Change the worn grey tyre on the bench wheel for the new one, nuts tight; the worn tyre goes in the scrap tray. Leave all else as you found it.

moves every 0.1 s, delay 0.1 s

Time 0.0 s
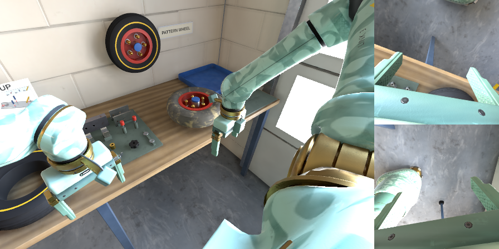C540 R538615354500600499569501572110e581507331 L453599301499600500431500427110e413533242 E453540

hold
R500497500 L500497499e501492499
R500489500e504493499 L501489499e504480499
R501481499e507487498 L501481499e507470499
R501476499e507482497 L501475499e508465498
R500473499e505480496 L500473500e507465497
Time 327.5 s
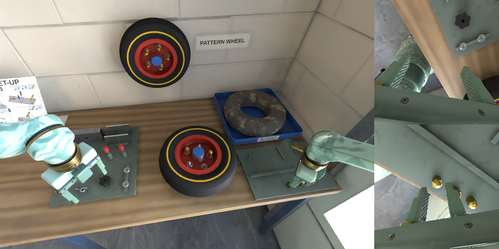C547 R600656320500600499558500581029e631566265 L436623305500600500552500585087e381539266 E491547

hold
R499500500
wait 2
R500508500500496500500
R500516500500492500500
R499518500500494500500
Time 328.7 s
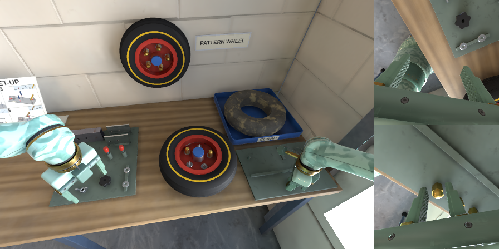C547 R600664321500600499552500585029e629571266 L436623305500600500552500585087e381539266 E491547

hold
hold
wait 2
R500499500501500500495
hold
hold
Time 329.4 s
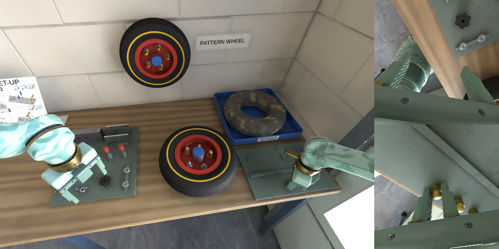C547 R600664321500600500552500585017e629570266 L435623305500600500552500585087e381539266 E491547

hold
R500489500
R500476500500497500500
R500461500499486500500
R499450500499474500500
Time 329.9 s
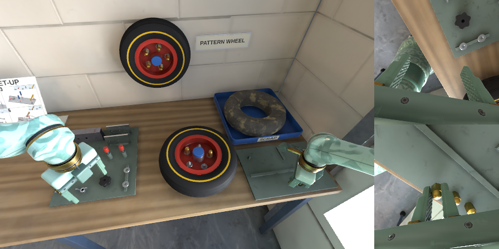C547 R600651321500600500539500592017e632565265 L435623305500600500552500585087e381539266 E491547

R491448501499463500500
R481454502499455500500
R469469504499452500500
R458484506500451500500
R450493507500451500500
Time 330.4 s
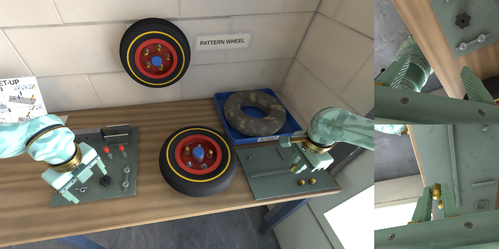C547 R587634323500600500464500593017e632561268 L435623305500600500552500585087e381539266 E491547

R446497507500451500500
R446499507500451500500
R446499507500451500500
R446499507500451500500
R446499507500452500500
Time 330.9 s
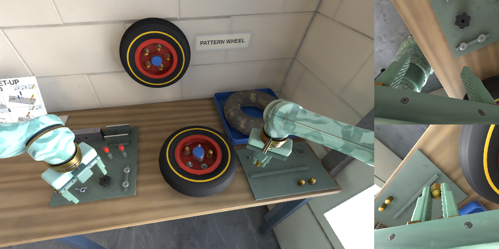C547 R557633327500600500403500525017e615574284 L436623305500600500552500585087e381539266 E491547

R446499507500451500500
R446499507500451500500
R447499506500452501500
R449500506500451501500
R458506505501452500500
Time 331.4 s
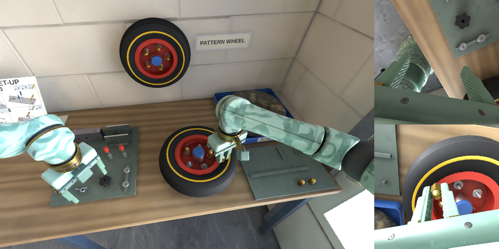C547 R528633331500600500423500436017e592580296 L436623305500600500552500585087e381539266 E491547

R469512504501454500500
R484517501500463501500
R496517500500474501500e493512493
R501511500500486500500e498509494
hold
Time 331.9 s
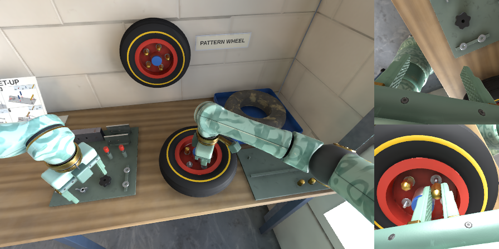C547 R519640332500600500473500404017e583586296 L435623305500600500552500585087e381539266 E491547

hold
hold
hold
R501500499
R501502500
R500502500
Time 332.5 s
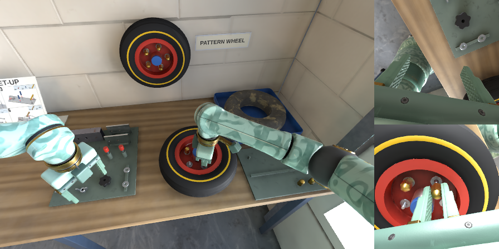C547 R520641332500600500473500404017e583586296 L436623305500600500552500586087e381539266 E491547

R500501499
R500501499
R500502500
hold
R500501500
